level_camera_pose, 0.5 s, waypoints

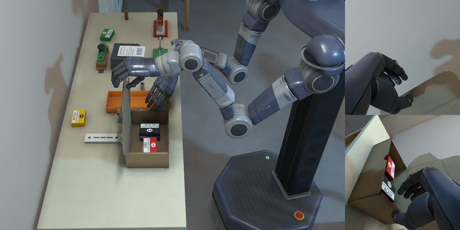R -58 1044 1132, -52 83 -21, -7 -28 -96, 32, tips 15 23 124, 21 70 125, 4 71 125, -13 71 122, -28 73 109. L -155 844 1026, -57 82 0, 82 57 1, 28, tips 15 -25 124, 21 -68 125, 4 -68 125, -12 -68 122, -27 -70 109. Base. Camera 1140, 0 69 72, 100 0 0
R486761533448583479493472404032t500500500i500500500m500500500r500500500l500500500 L461711507443582500582557501028t500500500i500500500m500500500r500500500l500500500 B500500500

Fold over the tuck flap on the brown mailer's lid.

R486768533448583479493472404017t500507500i500491500m500491500r500490500l500491500 L461719507443582500582557501013t500493500i500509500m500509500r500511499l500509500
